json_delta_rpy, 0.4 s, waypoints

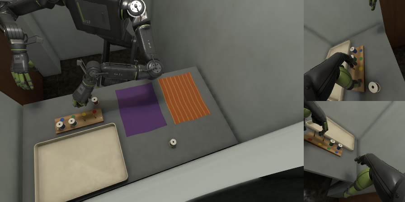R 456 -233 954, 14 5 -99, 94 31 15, 96, tips 15 -12 123, 21 106 124, 4 106 125, -13 107 122, -28 104 102. L 490 40 897, 0 1 -100, -84 55 1, 47, tips 15 -15 125, 24 -78 125, 7 -78 125, -10 -40 66, -21 -39 60. Base. Camera 815 408 1703, -46 -1 -89, -20 98 9

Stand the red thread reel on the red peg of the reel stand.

{"right": {"position": {"x": 0.1, "y": -0.1, "z": 0.0}, "rotation": {"roll": -0.1, "pitch": 0.0, "yaw": 0.0}, "thumb": {"thumb_x": 0.0, "thumb_y": 0.1, "thumb_z": 0.0}}, "left": {"position": {"x": -45.2, "y": 17.2, "z": -26.4}, "rotation": {"roll": -0.3, "pitch": 0.1, "yaw": -11.2}, "thumb": {"thumb_x": 0.2, "thumb_y": 0.5, "thumb_z": -0.1}, "index": {"index_x": 0.0, "index_y": 0.2, "index_z": 0.0}, "ring": {"ring_x": -0.1, "ring_y": -1.1, "ring_z": -1.1}, "little": {"little_x": 0.7, "little_y": 0.0, "little_z": -0.6}}, "base": {"forward": 0.1, "left": 0.4, "turn_left": 0.0}}
